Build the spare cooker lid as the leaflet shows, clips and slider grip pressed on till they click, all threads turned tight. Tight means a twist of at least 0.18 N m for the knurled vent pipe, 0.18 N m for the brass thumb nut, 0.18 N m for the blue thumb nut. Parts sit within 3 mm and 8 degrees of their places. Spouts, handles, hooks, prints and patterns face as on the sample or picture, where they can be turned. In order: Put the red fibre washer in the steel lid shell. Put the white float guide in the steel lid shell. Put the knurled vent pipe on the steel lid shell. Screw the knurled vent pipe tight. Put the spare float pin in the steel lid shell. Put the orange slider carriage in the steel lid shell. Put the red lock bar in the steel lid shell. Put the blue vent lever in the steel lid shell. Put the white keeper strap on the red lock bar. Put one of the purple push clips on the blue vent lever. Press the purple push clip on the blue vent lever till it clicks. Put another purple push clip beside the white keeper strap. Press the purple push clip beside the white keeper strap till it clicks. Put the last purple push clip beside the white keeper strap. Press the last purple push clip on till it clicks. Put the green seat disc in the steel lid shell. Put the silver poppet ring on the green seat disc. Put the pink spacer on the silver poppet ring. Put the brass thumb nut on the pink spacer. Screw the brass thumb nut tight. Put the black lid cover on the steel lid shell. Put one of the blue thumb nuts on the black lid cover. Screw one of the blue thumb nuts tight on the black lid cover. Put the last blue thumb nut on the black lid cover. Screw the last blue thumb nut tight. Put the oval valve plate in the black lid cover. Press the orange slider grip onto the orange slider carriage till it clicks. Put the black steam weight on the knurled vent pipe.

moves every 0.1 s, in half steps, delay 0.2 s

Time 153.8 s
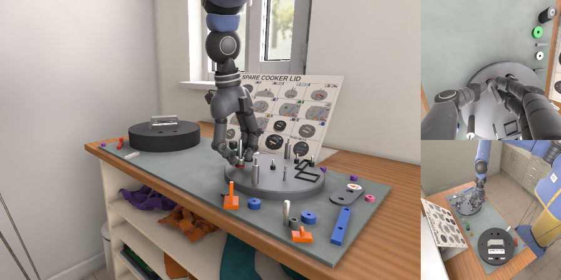C516 R520555406515598513575481564016t500480677i515518679m485519678e521439294

R500490500500416500500i500502500
R503492500500416500500e495500477
R503496500497414500500e499490499
R500496503493412498500t500499500i500500499m500501500
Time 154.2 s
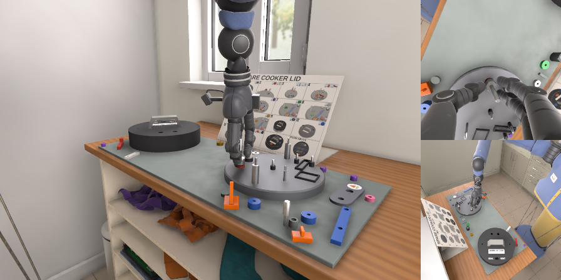C516 R520554406505598519526481595021t500477677i515521679m485521678e520439287

R500496506492408497500e506478541
R503496506489406494500
R500496506489404491500e505464564
R496496504489400488500
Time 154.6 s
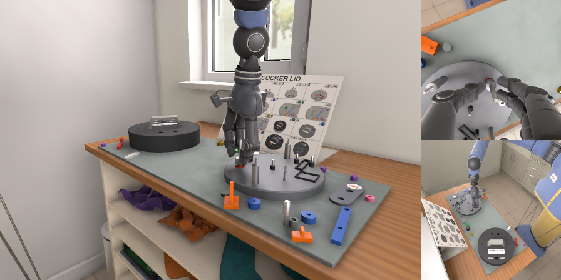C516 R521554406494599515462484591023t500477677i515522678m485522678e520435291

R496494504490398487500e500462558
R497496503492400486500
R497498503496402484500e499486525
R496498501499404487500
